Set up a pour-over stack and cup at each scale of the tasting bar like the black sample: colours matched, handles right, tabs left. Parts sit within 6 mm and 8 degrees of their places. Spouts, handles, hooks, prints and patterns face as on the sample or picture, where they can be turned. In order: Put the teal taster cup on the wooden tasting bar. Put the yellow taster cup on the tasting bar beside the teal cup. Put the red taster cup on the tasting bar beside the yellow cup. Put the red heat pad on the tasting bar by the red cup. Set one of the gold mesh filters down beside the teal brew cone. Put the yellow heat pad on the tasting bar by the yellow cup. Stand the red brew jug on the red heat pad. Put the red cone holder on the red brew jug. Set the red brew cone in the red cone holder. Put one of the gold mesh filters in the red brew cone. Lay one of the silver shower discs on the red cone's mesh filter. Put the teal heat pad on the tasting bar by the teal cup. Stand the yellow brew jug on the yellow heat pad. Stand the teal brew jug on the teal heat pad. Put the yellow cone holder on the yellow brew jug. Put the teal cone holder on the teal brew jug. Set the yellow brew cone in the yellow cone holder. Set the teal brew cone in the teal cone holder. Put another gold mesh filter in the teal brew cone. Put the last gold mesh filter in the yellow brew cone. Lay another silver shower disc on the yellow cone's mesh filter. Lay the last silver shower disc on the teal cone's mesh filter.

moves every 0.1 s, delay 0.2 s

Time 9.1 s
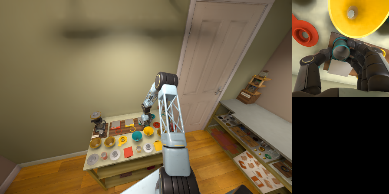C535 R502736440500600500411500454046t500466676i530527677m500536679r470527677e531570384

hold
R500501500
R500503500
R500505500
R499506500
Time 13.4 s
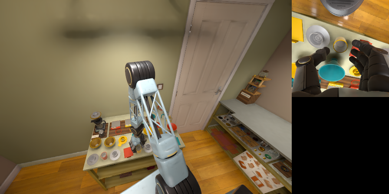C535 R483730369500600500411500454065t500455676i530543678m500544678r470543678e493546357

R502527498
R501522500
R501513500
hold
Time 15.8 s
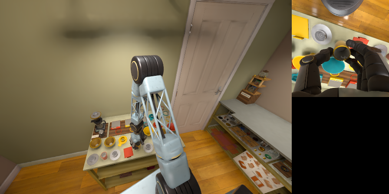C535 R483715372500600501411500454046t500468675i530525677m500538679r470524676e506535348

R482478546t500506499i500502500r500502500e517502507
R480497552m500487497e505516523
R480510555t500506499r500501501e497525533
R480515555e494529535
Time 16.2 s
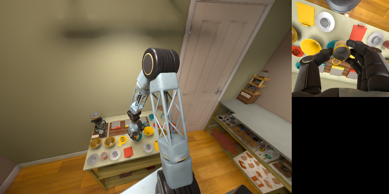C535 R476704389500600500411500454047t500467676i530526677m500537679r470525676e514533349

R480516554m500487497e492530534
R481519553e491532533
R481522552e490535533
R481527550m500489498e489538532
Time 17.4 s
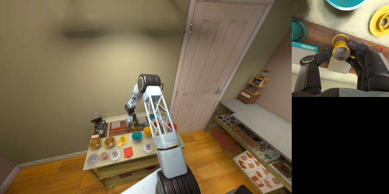C535 R460734433500600499411500454047t500466676i530527677m500536678r470527677e505572381

hold
R501500498
R504501494
R507501489t500507498m500490498
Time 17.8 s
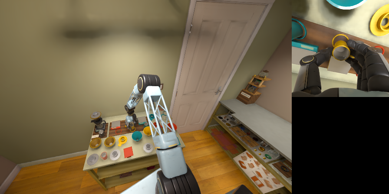C535 R460734433500600500411500454047t500466676i530527677m500536679r470526677e504571381

R506501491
Rt500506499i500501501r500501500
hold
hold
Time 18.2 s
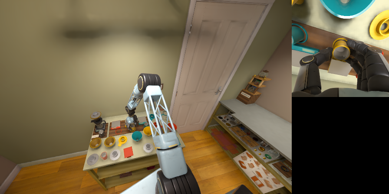C535 R462735430500600500411500454047t500467676i530527677m500537679r470526677e505570381

hold
R500501500t500506499
R500503500
R500505500t500505499
R500506500m500491498
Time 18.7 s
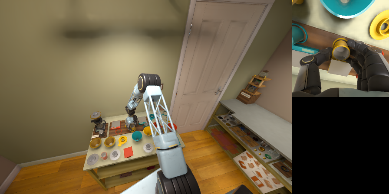C535 R462735430500600500411500454047t500466676i530528678m500537679r470527677e505570381

R500506500
R500506500
R500505499
R500499500
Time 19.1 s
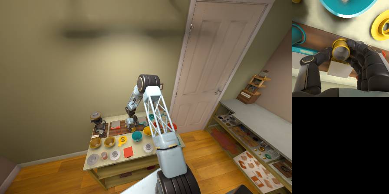C535 R462737430500600500411500454047t500466676i530528678m500536678r470527677e504572382

hold
hold
Rm500490499
hold
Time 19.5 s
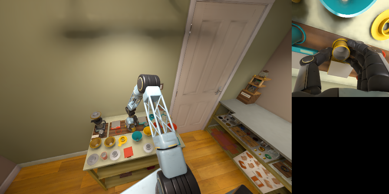C535 R462737430500600500411500454047t500466676i530528678m500536678r470527677e504572381

hold
R500500499t500503499m500494499
R500499499t500501500m500499500
Rt500499500i500501500m500501500
Rr500501500
Rt500499500i500502500m500501499r500502500
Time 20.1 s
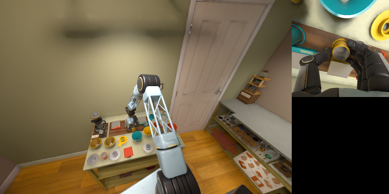C535 R462737430500600500411500454049t500465676i530528678m500537679r470527677e504571381

R500498500t500499500i500502500r500503500
R500487500t500495500i500505500m500505500r500505500
R498475497t500492499i500511500m500507499r500511500
R488471484t500491499i500512500m500508499r500513500
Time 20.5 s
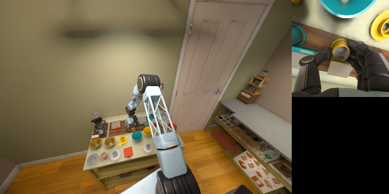C535 R462735430500600500411500454052t500463676i530530678m500539678r470530678e505570380

R476476469m500505499
R467485458t500497500i500505500m500501500
R465492455
R465497455m500497500
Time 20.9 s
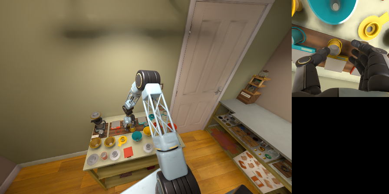C535 R454726420499600500411500454068t500455676i530542678m500546678r470542678e500561373

R465498455
R465499454m500498500
R465500454
R465501455
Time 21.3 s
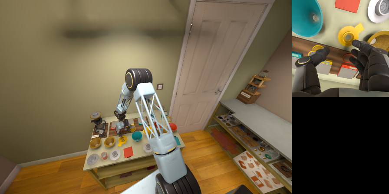C535 R441725404500600500411500454066t500455676i530542678m500544678r470542678e491557366

R465501455
R465501454
R465501454
R465502454
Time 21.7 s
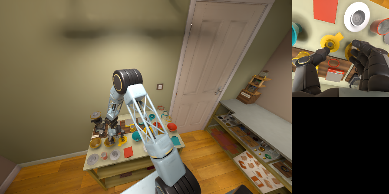C535 R425725383500600500411500454065t500455676i530543678m500543678r470542678e475555355

R465502455
R467504456
R469505459
R475508468
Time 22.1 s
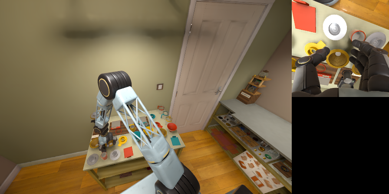C535 R411726364500600500411500454065t500455676i530543678m500543678r470542678e463555344

R482508478
R492506489
hold
R501500500
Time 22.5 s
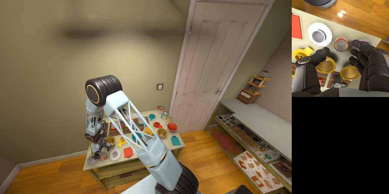C535 R404729354500600500411500454065t500455676i530543678m500543678r470542678e455557339

hold
hold
R502511500500496500500
R504522500500492500500
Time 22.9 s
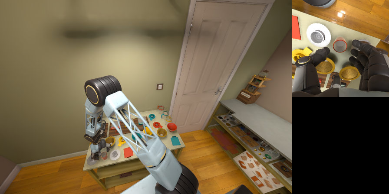C535 R404729354500600500411500454065t500455676i530543678m500543678r470542678e455557339

R504528500500493500500
R502524500500496500500
R501515499
hold
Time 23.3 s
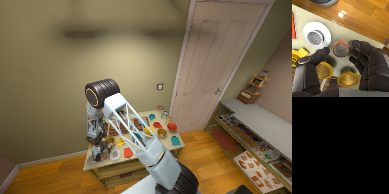C535 R405739354500600500415500447065t500455676i530543678m500543678r470542678e451564342

hold
hold
hold
Rt500502500i500498500m500499500r500499500
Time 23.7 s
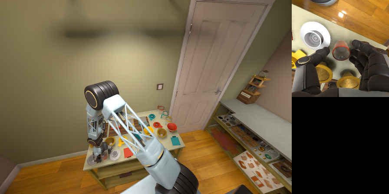C535 R405740354500600500416500446065t500455676i530543678m500543678r470542678e451565342

Rt500505500i500495500m500495500r500495500
Rt500508500i500492500m500492500r500492500
Rt500511500i500490500m500489500r500489500
Rt500502500i500499500m500499500r500500501
Rt500506499i500497500m500498500r500498500
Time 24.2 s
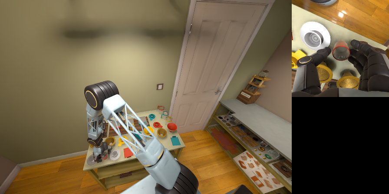C535 R405740354500600500416500446051t500461676i530535678m500536678r470535678e451565342

Rt500510497i500496499m500495499r500497499
Rt500514497i500493499m500492499r500493499
R500497500i500494499r500494499
R500485501t500511498i500495499m500489498r500495499
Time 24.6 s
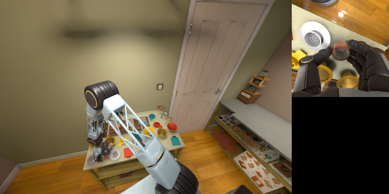C535 R405740354500600500416500446047t500466675i530531677m500537678r470532677e451565342

R501471503i500496499m500486497r500496499
R503456510t500510498i500496500m500484497r500496500
R505450519
R507456533i500498500
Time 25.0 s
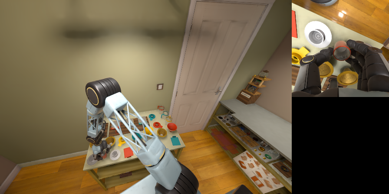C535 R405730356500600500416500446046t500469675i530526676m500538679r470526676e457558341

R510468545t500509498m500486498
R512484554t500507498i500501500m500487498r500501500
R512495557t500506499m500488498
R513501558t500504499i500502500m500489498r500502500
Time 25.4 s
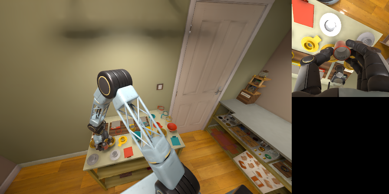C535 R408716372500600500416500446046t500469675i530524677m500538679r470525677e470551347

R513503558
R513504558t500504499i500502500
R513507558t500505499m500487497
R512512557t500507498i500500501
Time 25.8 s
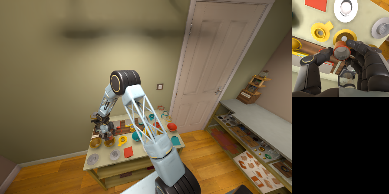C535 R413717393500600499416500446047t500468676i530526677m500538679r470527677e475556356

R512517555t500508498i500499500m500487497r500499500
R511526548t500509498i500498500
R509533539
R505534524t500508498
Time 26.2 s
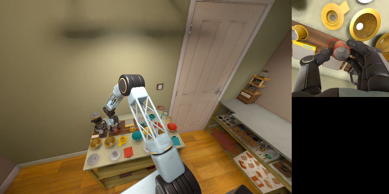C535 R418724418500600499416500446046t500467676i530526677m500537679r470527677e481569371

R502528512t500507498i500501500m500489498
R501516502
R500506499t500506499r500501500
hold
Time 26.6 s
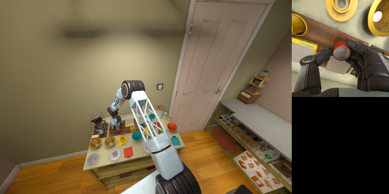C535 R420735424500600499416500446047t500467676i530526677m500537679r470526677e481580377

Rm500488498
hold
R501499499
R502500497
R502501496
